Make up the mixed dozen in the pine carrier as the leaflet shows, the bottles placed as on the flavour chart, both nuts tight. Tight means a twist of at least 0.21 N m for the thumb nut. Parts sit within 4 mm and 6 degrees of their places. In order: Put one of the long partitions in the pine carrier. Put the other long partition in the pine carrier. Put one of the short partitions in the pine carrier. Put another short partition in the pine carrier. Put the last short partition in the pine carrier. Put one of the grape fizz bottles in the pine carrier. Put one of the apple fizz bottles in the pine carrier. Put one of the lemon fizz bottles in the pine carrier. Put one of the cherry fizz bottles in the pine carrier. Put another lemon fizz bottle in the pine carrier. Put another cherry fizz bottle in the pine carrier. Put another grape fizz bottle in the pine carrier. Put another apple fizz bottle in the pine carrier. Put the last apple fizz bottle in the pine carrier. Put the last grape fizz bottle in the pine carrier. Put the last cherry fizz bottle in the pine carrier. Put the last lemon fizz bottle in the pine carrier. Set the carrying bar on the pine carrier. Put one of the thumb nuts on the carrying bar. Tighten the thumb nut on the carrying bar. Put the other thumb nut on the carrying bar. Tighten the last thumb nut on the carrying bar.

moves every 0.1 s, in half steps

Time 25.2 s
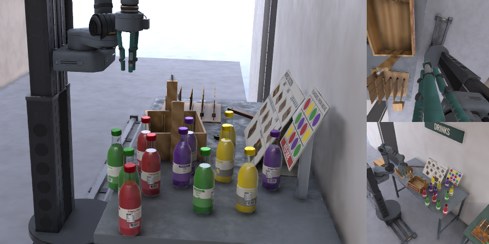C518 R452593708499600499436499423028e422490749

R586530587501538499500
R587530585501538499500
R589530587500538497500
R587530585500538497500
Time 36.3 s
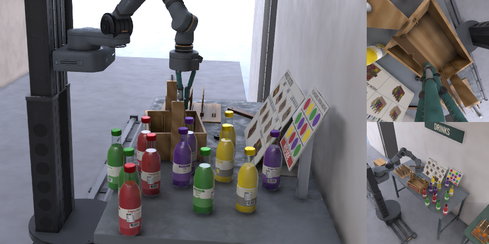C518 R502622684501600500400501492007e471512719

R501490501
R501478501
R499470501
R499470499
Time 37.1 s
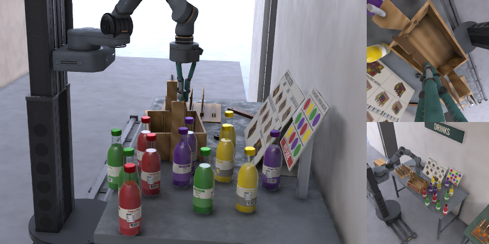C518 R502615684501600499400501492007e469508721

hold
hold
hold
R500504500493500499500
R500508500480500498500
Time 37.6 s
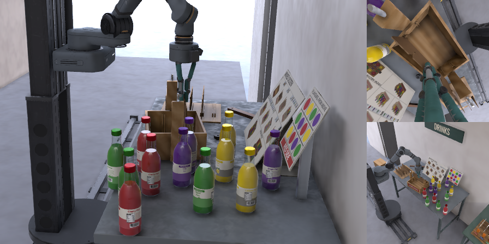C518 R502615684501600498400501492007e469508722

R501508501476502499500
R503508503486500500500
R501510499
R498512496500500500500
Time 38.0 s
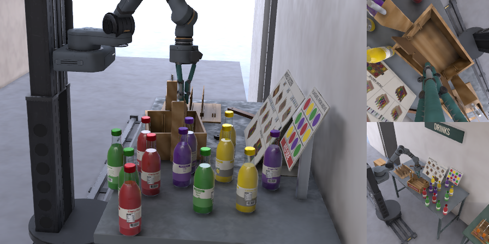C518 R502618684502599487400501492007e470507727

R499510499
R500510500
R501510501
R500512500
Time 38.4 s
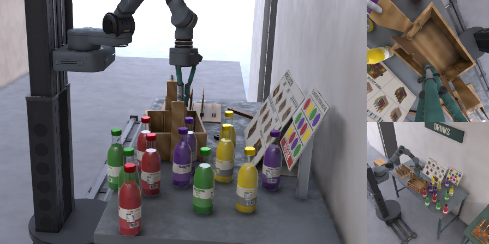C518 R502620684502599486400501492007e470508726

R500512500
R500510500
R500508500
hold
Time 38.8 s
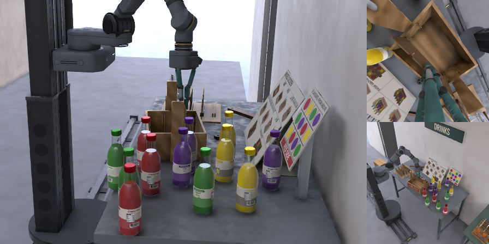C518 R502622684502599487400501492007e471509726

R500502500
hold
hold
R500508500
R500518500
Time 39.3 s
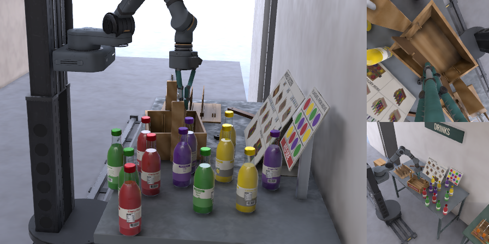C518 R502623684502599486400501492007e472509725

R500526500
R500532500
R500536500
R500540500
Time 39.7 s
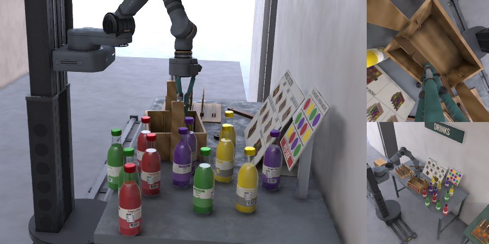C518 R502630684502599487400501492007e474513723

R501538499
R501534499
R501528499
R501522499
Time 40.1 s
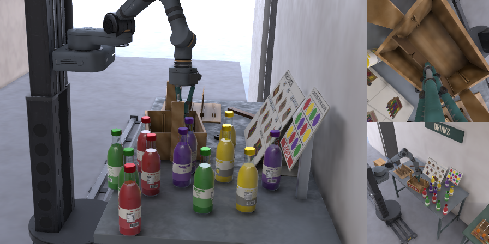C518 R502638685502599486400501492007e477518721

R501514499
R501508499
hold
hold
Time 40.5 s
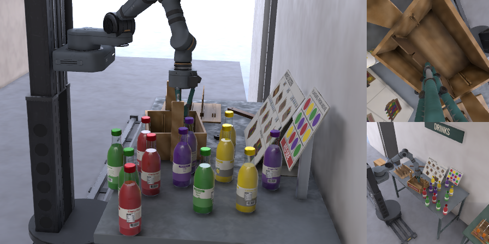C518 R502640685502599486400501492007e478519720

R501500499500500500500
hold
hold
hold
R500500500
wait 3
R500500500500500500521
hold
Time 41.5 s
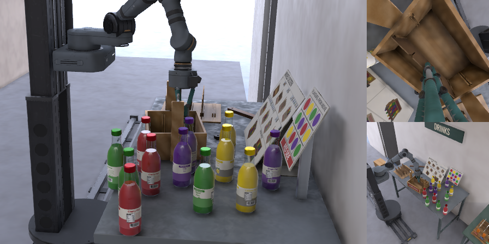C518 R502640685502599486400501492009e478519720

hold
hold
hold
hold
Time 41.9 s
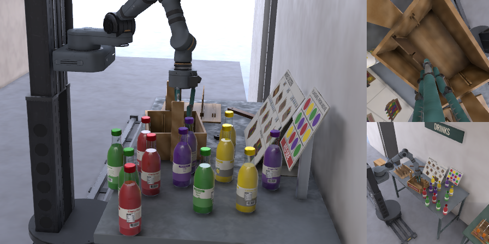C518 R502640685502599486400501492028e478519720

hold
R500486503
R499464504
R499438504
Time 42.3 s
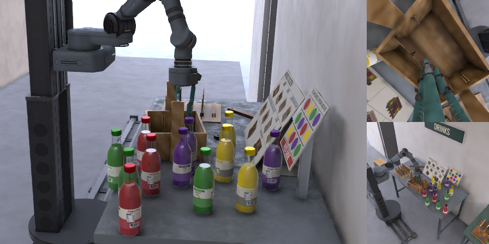C518 R502636685502599486400501492028e476516722

R499418504
R503406520503500500500
R510402542
R516416570501502501500
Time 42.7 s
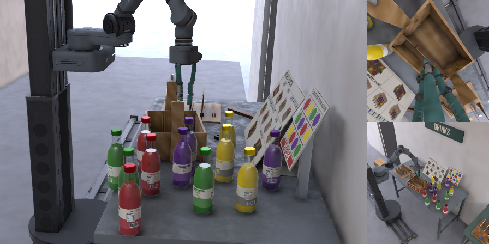C518 R503616689503599486400502492029e469505731

R522436596503504503500
R524456611506504503500
R524470617506506503500
R524480617506506503500
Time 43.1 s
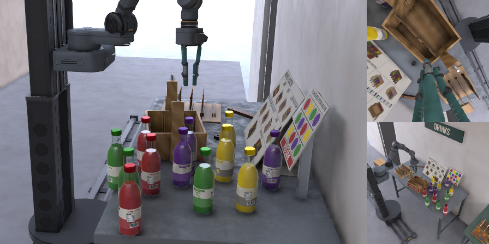C518 R508605712502599489400501496028e467498748

R526486621506506503500
R527494620507506501500
R526502618507506501500
R524508620507506501500
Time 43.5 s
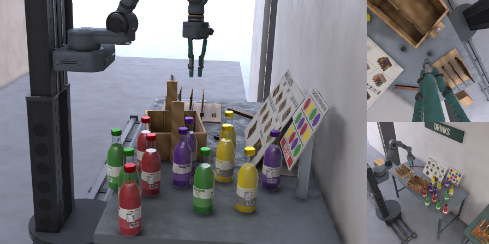C518 R514603739500600493400500500028e468497763

R524512620507506501500
R524518617506506500500
R527524614506506500500
R526534612506506500500
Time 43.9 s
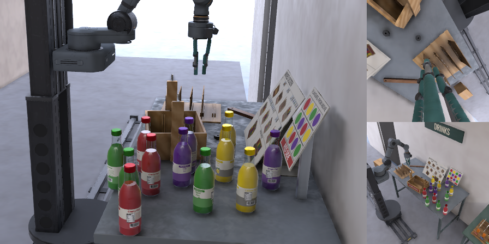C518 R520607765499600497400500505029e473499775

R524542611506504500500
R522550601504502498500
R519556584503502497500
R513556562
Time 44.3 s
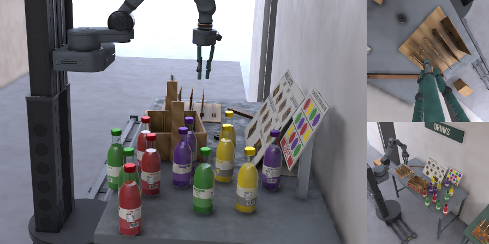C518 R524618787499600499400499508028e481505787

R509552537
R506540517
R502522504
R500510500
